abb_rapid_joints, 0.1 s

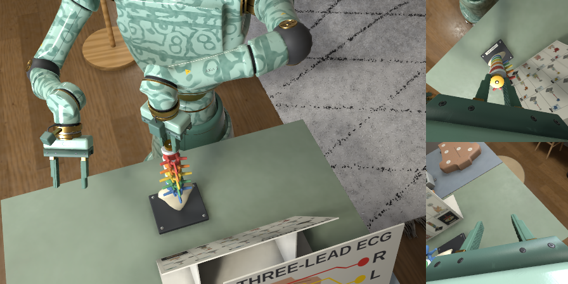R joints 48 28 -38 107 58 -103 -114, 595 -171 221, 64 10 -76, 15 -99 0, 61. L joints 117 20 -106 92 137 -98 76, 491 68 310, 1 2 -100, 38 93 2, 27. Torso joints 325. Base. Camera 1144 300 1218, -59 -11 -80, -19 98 0
T_ROB_R: MoveAbsJ [47.7,27.9,-38.0,106.6,58.1,-102.7,-113.7], vmax, fine, tool0;
T_ROB_R: g_MoveTo 60.6;
T_ROB_L: MoveAbsJ [116.8,19.6,-105.9,91.8,137.0,-97.6,76.0], vmax, fine, tool0;
T_ROB_L: g_MoveTo 26.8;
Set_torso [324.9];
Set_base [0.0,0.0,0.0];

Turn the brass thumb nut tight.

T_ROB_R: MoveAbsJ [47.7,27.8,-38.0,106.7,58.1,-102.8,-113.7], vmax, fine, tool0;
T_ROB_L: MoveAbsJ [112.2,20.6,-99.8,91.9,135.5,-103.9,51.7], vmax, fine, tool0;
T_ROB_L: g_MoveTo 1.4;
Set_base [0.1,0.0,0.0];
